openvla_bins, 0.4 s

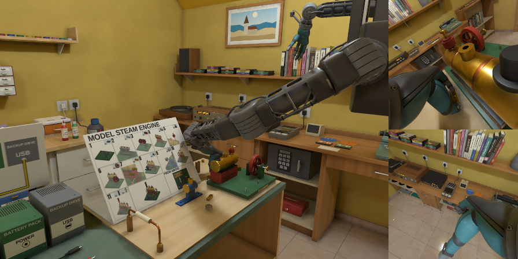R 535 -419 1493, -49 85 19, 59 16 79, 96, tips 15 -12 123, 21 106 124, 4 106 125, -13 107 122. L 104 195 1224, 5 99 15, -82 13 -56, 18, tips 15 -24 124, 15 -71 125, 6 -44 73, -10 -40 64. Base. Camera 503, 1 -97 -24

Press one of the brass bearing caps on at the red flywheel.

128 128 128 128 128 128 255 128 128 128 128 128 128 128 128 128 128 128 128 129 80 116 128 128 128 5 128 125 127 128 131 127 128 128 125 128 128 126 128 128 128
